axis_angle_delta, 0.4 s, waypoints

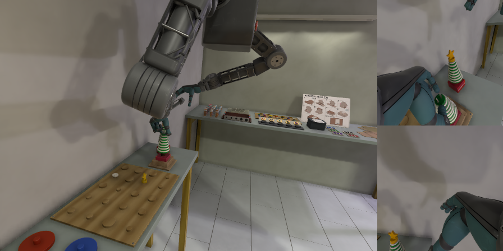R 259 -304 266, 31 52 -79, 95 -20 24, 96, tips 15 -12 123, 21 106 124, 4 106 125, -13 107 122. L 248 -27 146, -21 -19 -96, -85 52 8, 19, tips 17 -24 107, 18 -70 108, 6 -44 64, -10 -42 57. Base. Camera -83 799 479, 24 -92 -30, -96 -27 7

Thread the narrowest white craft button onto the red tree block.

right position: 0.0 0.0 0.0
left position: 0.3 0.7 0.5; gripper: 2.0; thumb: 0.0 0.1 0.0; index: -0.1 -0.1 -0.1; middle: 0.0 0.1 0.9; ring: 0.0 0.2 0.9
base: 0.0 0.0 0.0
